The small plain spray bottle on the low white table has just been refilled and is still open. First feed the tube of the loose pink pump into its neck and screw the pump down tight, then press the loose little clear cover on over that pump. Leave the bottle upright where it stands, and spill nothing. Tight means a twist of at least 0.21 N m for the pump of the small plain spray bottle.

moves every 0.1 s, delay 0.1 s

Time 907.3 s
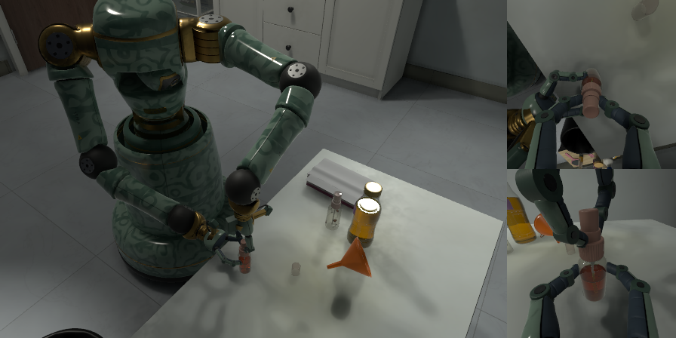C540 R491674380585514449448500414022t500484595i500518596e402646430 L492664379499600499539499408012t500511594i500487594e521593428

L501512503500524499500
L501512503500525499500e496503496
L501512503501525499500
L501512502500525499500
Rt500529482i500463473 L501512502500522499500
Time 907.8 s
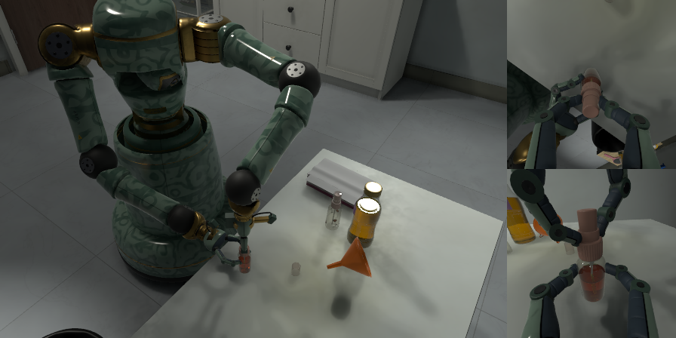C540 R491674380584514448448500415022t500483596i500516595e403646430 L492665379499600500497500400013t500510593i500486594e521592427

L501512503500518499500
L500512503500511499500
hold
L500512503500502500500
hold
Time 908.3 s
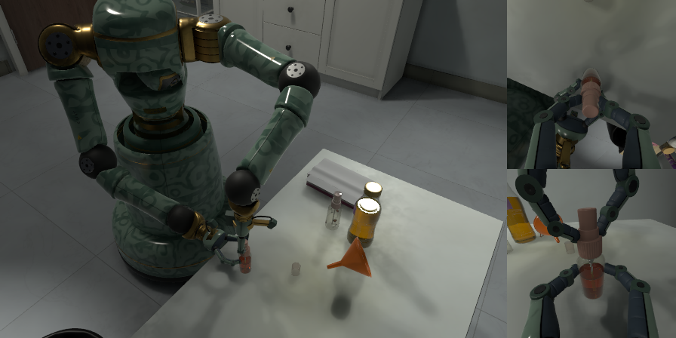C540 R491674380584514448448500415021t500484596i500516595e402646430 L492665379500600500482500402013t500510593i500487594e521592427

hold
Rt500527485i500465477 L500506502t500481490i500530482
Rt500524487i500468481 L500501501t500493497i500512496
Rt500522489i500471484 L499500501t500501500i500499500
Rt500521491i500473487 Lt500503500i500497500
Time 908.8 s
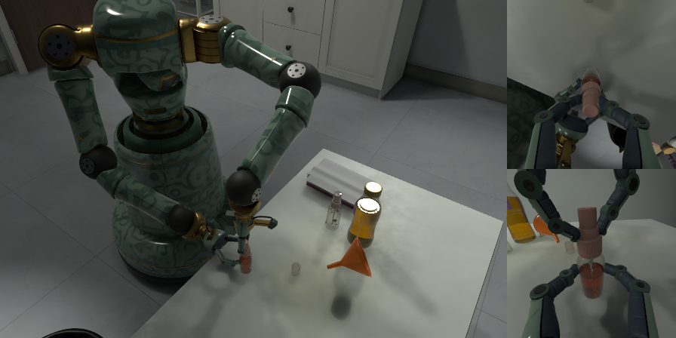C540 R491674380585514448448500415021t500483596i500516595e402646430 L492664379500600500482500402014t500511594i500487595e521592427

Rt500520491i500474488 L499497502499498500500t500504500i500495500
Rt500519492i500475489 L500492502499492500500t500512502i500487502
Rt500518493i500476489 L501487501498481500500t500513502i500489502
Rt500517493 L501485501497469500500
Ri500476489 L502485502497460500500t500504501e504491504
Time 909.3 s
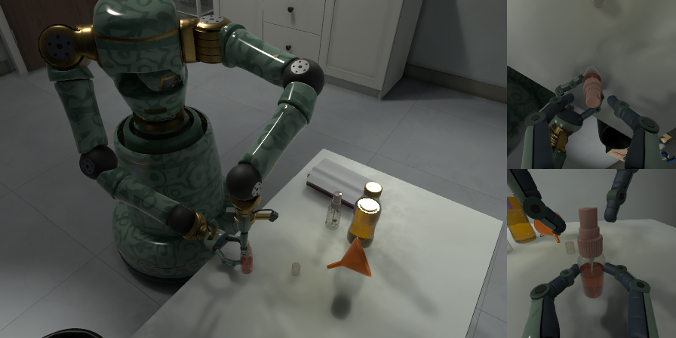C540 R491674380585514449448500414021t500484596i500516596e402646430 L493660379500600497509497400039t500525596i500475596e523590429

L504487502496455500500e504492504
L505490502496453501500e504495505
Rt500516493i500477490 L505491502496453502500e504497505
L506492502495453502500
L507493503495453503500
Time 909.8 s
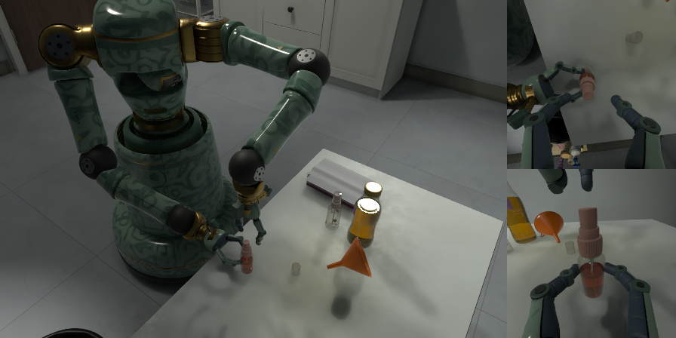C540 R491674380585514449448500414021t500484596i500516596e402646430 L496655380503600491581492442041t500526596i500474596e526587433

L509495503495453504500t500501500
L509496503494453504500
L509497503494453505500e505500507
L510499503494453506500e504500506
L510500503494453506500e505502508
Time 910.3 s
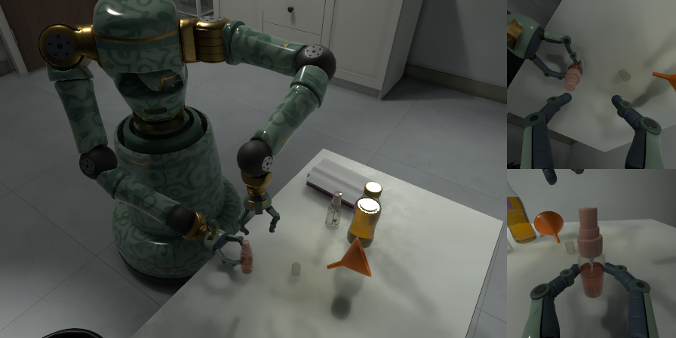C540 R491674380585514449448500414021t500484596i500516596e402646430 L500653381505599484598498518042t500527596i500474596e529587437

L510501503493453507500e505504508
L510502503493453508500
L510503503493454508500
L509503503493454509500
L509504502492454509500
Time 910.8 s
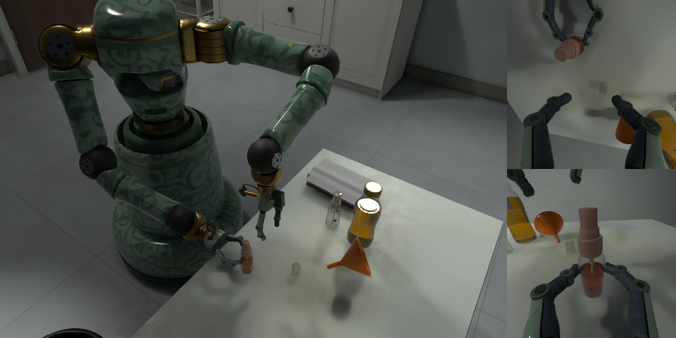C540 R491674380585514449448500414021t500484596i500516596e402646430 L506654382508597478549516586042t500527596i500474596e532589442

L509505502492454510500e503506507
L508505502492454511500e502505505
L508505502491454511500e502505505
L508506502491455512500e502505505
L507506502491455513500e502507506
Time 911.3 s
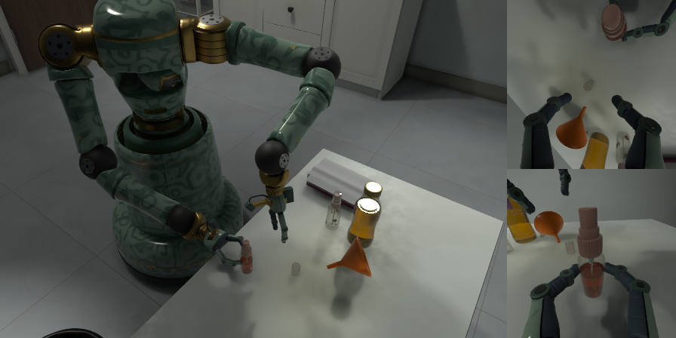C540 R491674380585514449448500414021t500484596i500516596e402646430 L512658383511595470456532584042t500527596i500474596e535592447

L507507502491455513500e502510507
L507507502490456514500e501508505
L507507501490456515500
L506508501490456515500
L506509501490457515500
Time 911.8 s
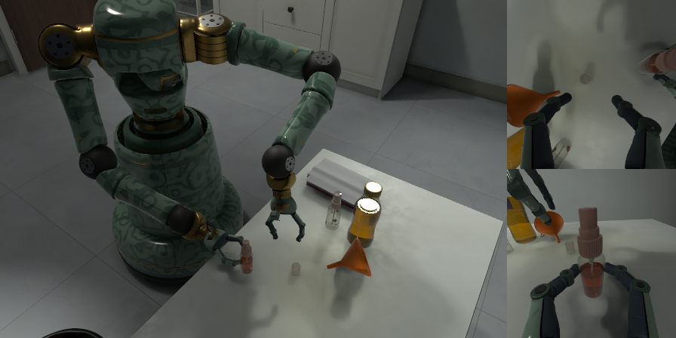C540 R491674380585514449448500414021t500484596i500516596e402646430 L516662383514592464404521517042t500527596i500474596e535597451

L505510500490460514500
L505512499492466513500
L503511499494478509500
L502509500497488505500
L501504500499495502500
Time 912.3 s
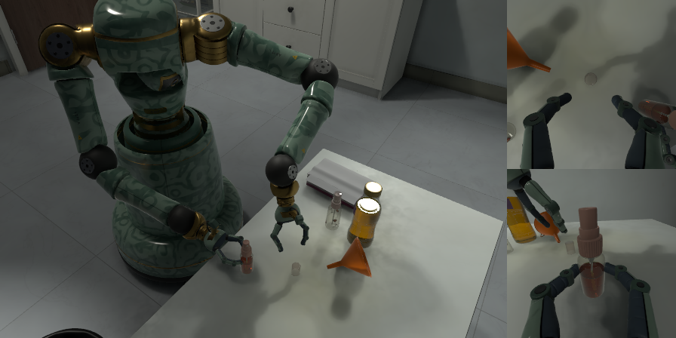C540 R491674380585514449448500414021t500484596i500516596e402646430 L518668383515590460406500465042t500527596i500474596e535601452

hold
hold
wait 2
Rt500508497i500488496 L500503499t500498500i500504500
Rt500501500i500499500 L501508496t500492499i500512499e497502493
Rt500498500i500502500 L503514494t500497500i500504500e494505488
